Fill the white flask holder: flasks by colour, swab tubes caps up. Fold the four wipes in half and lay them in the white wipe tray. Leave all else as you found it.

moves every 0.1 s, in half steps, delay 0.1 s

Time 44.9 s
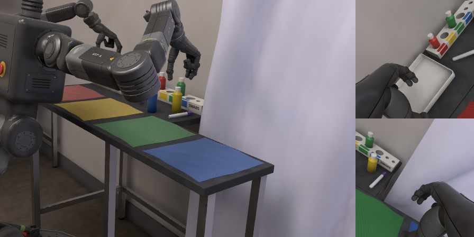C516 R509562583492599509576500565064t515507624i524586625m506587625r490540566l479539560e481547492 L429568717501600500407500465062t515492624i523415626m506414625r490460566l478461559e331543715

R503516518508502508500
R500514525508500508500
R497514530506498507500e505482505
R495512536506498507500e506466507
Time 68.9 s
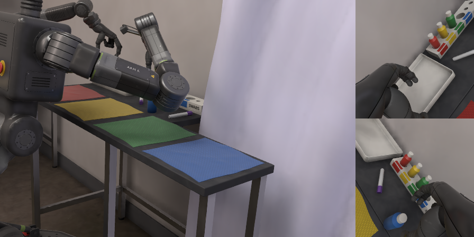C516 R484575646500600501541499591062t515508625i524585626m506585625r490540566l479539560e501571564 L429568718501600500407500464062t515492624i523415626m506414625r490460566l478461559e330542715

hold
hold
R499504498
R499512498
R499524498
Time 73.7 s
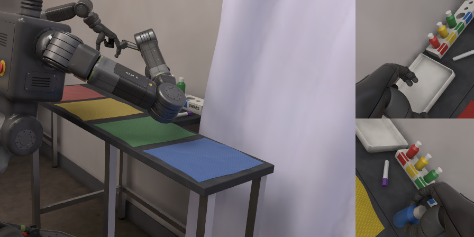C516 R485587646500600500541500591030t515523624i524567625m507567625r490543556l478542551e499578560 L429568718501600500407500464062t515492624i523415626m506414625r490460566l478461559e331542715

R548456533500510500500
R561482542500512500500
R570496546500514500500
R570496548502514499500
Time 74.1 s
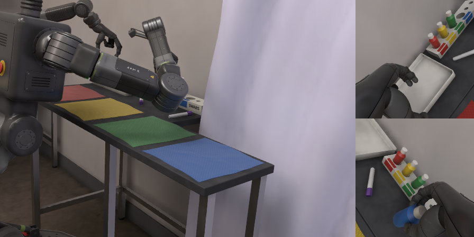C516 R493578653500600499546500589030t515523624i524567625m507567625r490543556l478542551e501572567 L429568718501600500407500464062t515492624i523415626m506414625r490460566l478461559e331542715

R570496546502514499500
R569496548502514499500
R570496548501514498500
R568498546501514498500
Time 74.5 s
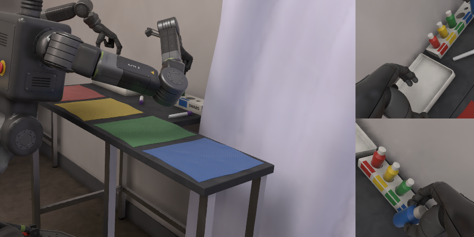C516 R508578663499600499555501584030t515523624i524567625m507567625r490543556l478542551e500569574 L429568718501600500407500465062t515492624i523415626m506414625r490460566l478461559e330542715

R560502540501512498500
R550508532501510498500
R530512519
R510514506
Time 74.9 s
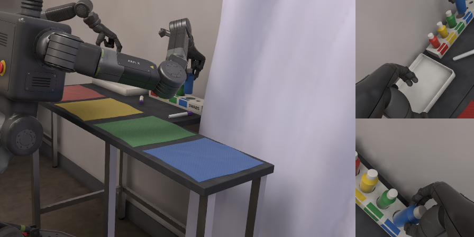C516 R520579672500600499562501579030t515523624i524567625m507567625r490543556l478542551e498565582 L429568718501600500407500464062t515492624i523415626m506414625r490460566l478461559e330542715

R501510498502502499500
hold
hold
hold
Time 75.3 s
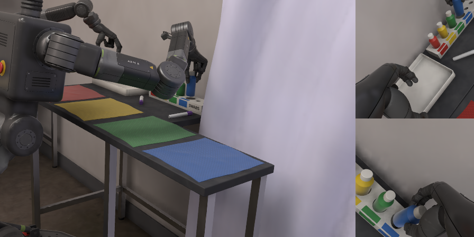C516 R522581673500600500563500578030t515523624i524567625m507567625r490543556l478542551e498566583 L429568718501600500407500465062t515492624i523415626m506414625r490460566l478461559e330542715

R499498496t503521495m499491497
R499500496
R499502496e503496495
R501506496
R501508496t502519495
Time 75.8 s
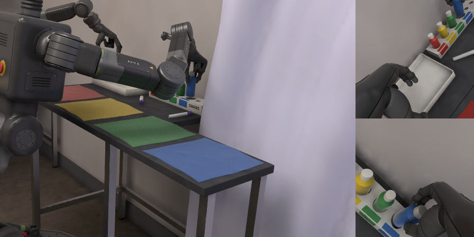C516 R522582673500600500563500578030t516523625i524568625m506567625r490543556l478542551e498566582 L429568718501600500407500464062t515492624i523415626m506414625r490460566l478461559e330542715

R499510498
R499508498
R499508498
R499508496
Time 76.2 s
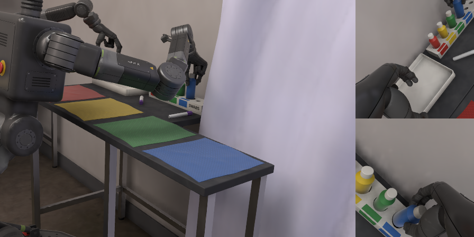C516 R522584673500600500563500578030t517523625i524568625m506567625r490543556l478542551e498567581 L429568718501600500407500464062t515492624i523415626m506414625r490460566l478461559e330542715

R499508496
R499508498t500519495
R499510498
R499510498
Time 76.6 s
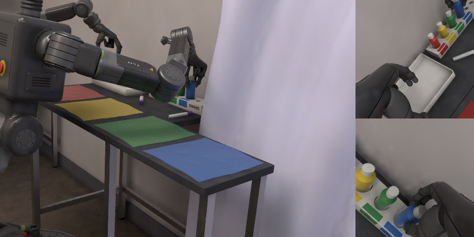C516 R522586673500600500563500578030t517523625i524568625m506567625r490543556l478542551e498568581 L429568718501600500407500465062t515492624i523415626m506414625r490460566l478461559e330542715

R499508496
R499508496
R499508498
R501508498
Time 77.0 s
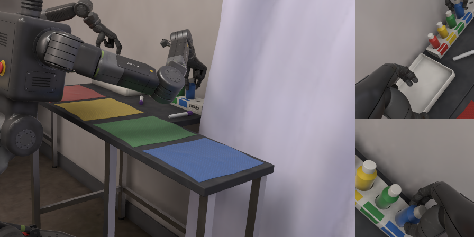C516 R522589673500600500563500578030t516523624i524568625m506567625r490543556l478542551e498569580 L429568718501600500407500465062t515492624i523415626m506414625r490460566l478461559e330542715

R499508498
R499510496
R499510498
R501506498
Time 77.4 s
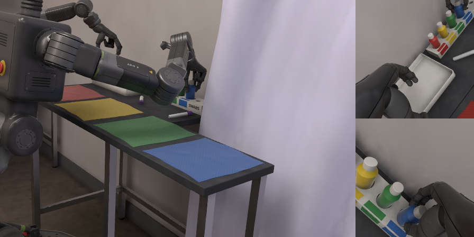C516 R522591673500600500563500578030t516523624i524568625m506567625r490543556l478542551e497571580 L429568718501600500407500465062t515492624i523415626m506414625r490460566l478461559e330542715

R499496496
hold
hold
hold
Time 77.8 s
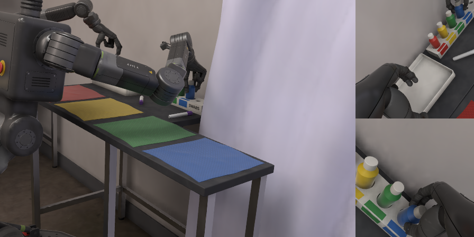C516 R522591673500600500563500578030t516523624i524568625m506567625r490543556l478542551e497571580 L429568718501600500407500465062t515492624i523415626m506414625r490460566l478461559e330542715

hold
hold
R501498498t500511498i499494499m500495499
Rt500501500i500499500m500499500
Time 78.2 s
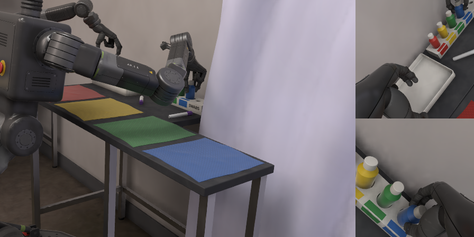C516 R522591673500600500563500578030t516523624i524568625m506567625r490543556l478542551e497571580 L429568718501600500407500465062t515492624i523415626m506414625r490460566l478461559e330542715

Rt500499500i500501500m500501500
Rt500499500i500502500m500502500
Rt500499500i500502500m500502500
Rt500498500i500503500m500503500
Rt500492500i500508500m500508500r500498502l500499501
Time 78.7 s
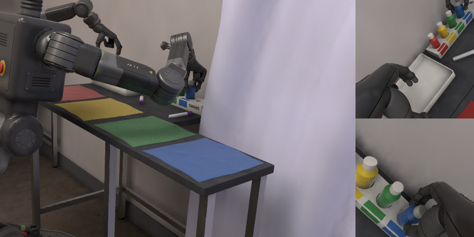C516 R522591673500600500563500578034t516521625i524570626m506570626r490543556l478542551e497571580 L429568718501600500407500464062t515492624i523415626m506414625r490460566l478461559e330542715

Rt499489500i500511500m500512500r500497504l500498505
Rt499492500r500498506l500498504
Rl501499506
hold
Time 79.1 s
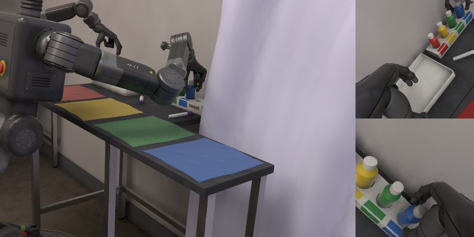C516 R522591673500600500563500578054t515512625i524580626m506581626r490540560l478540554e497571580 L429568718501600500407500465062t515492624i523415626m506414625r490460566l478461559e330542715

Rr500500502l501500504
Rr500500502l500500502
Rr500500502l500500502
Rr500500502
Rr500500502
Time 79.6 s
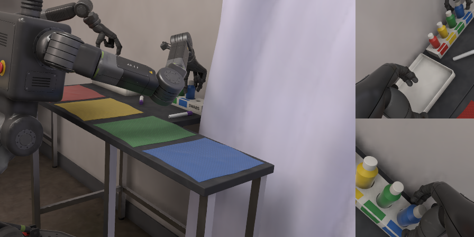C516 R522591673500600500563500578056t515511625i524582626m506582626r490540564l478539559e497571580 L429568718501600500407500465062t515492624i523415626m506414625r490460566l478461559e330542715

R499494498t500501500
R499486498
R499472498
R499454496
R499442496
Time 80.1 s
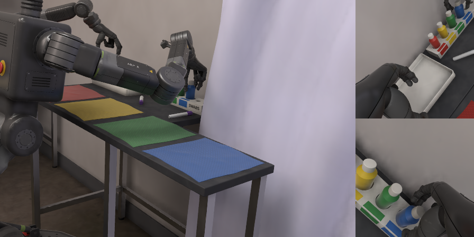C516 R522589673500600500563500578056t515511625i524582626m506582626r490540566l479539560e498569580 L429568718501600500407500465062t515492624i523415626m506414625r490460566l478461559e330542715

R499434498
R499444498
R499458498
R499476496
